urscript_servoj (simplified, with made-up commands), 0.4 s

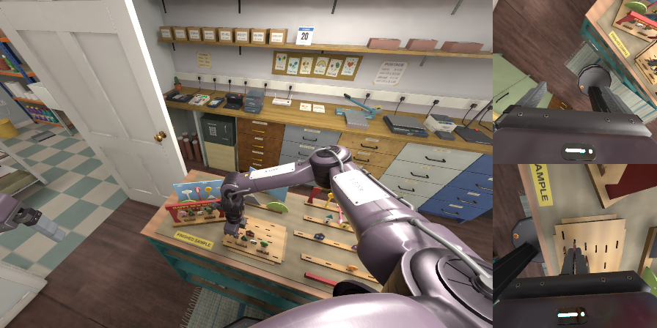R joints 76 28 -107 88 -65 -11 -82, 450 -108 88, 1 0 -100, 77 -64 1, 2. L joints -15 135 21 113 -70 39 134, 418 344 431, 0 0 -100, -1 -100 0, 110. Torso joints 895. Base. Head -22 42. Camera 121 -18 776, 69 -29 -67, -38 -93 1
right: servoj([1.3234, 0.4910, -1.8658, 1.5290, -1.1411, -0.2003, -1.4263])
right: rq_move(249)
left: servoj([-0.2663, 2.3619, 0.3611, 1.9684, -1.2186, 0.6779, 2.3440])
left: rq_move(0)
set_torso([0.895])
set_base([0.000, 0.000, 0.0000])
set_head([-0.3877, 0.7346])

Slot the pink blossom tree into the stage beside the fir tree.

right: servoj([1.3065, 0.4753, -1.8758, 1.4995, -1.1233, -0.2073, -1.4386])
right: rq_move(254)
